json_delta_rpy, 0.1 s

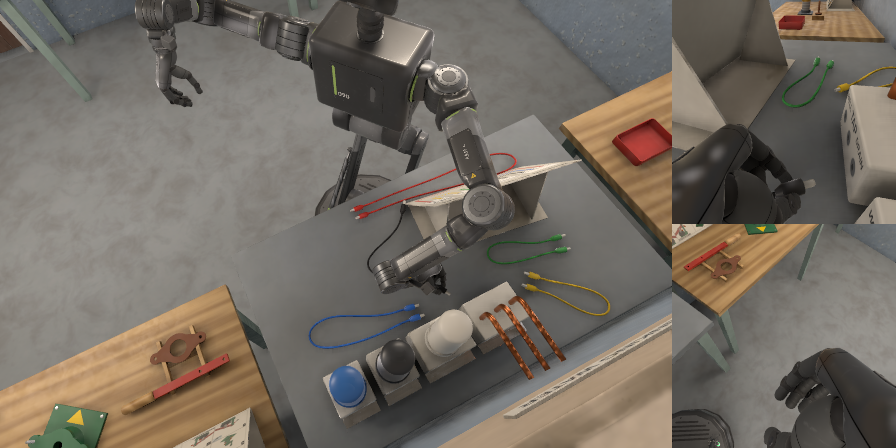R 277 -409 1203, -22 42 -88, 84 -38 -39, 28, tips 15 25 124, 21 69 125, 4 68 125, -12 69 122, -28 71 110. L 373 419 887, 9 55 -83, 99 -14 1, 2, tips 16 -35 124, 16 -60 126, 7 -44 63, -10 -41 57, -21 -41 51. Base. Camera 777 372 2089, -34 -24 -91, -47 88 -6

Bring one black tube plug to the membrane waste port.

{"right": {"position": {"x": -0.4, "y": -0.2, "z": 0.0}}, "left": {"position": {"x": 13.8, "y": -11.6, "z": 6.4}, "rotation": {"roll": -0.2, "pitch": -0.2, "yaw": -1.7}, "grip": 0.00, "thumb": {"thumb_x": -0.9, "thumb_y": 4.3, "thumb_z": 2.1}, "index": {"index_x": -1.0, "index_y": -3.9, "index_z": 2.0}, "middle": {"middle_x": 0.1, "middle_y": -1.0, "middle_z": -0.7}, "little": {"little_x": -0.4, "little_y": -1.1, "little_z": -0.8}}}
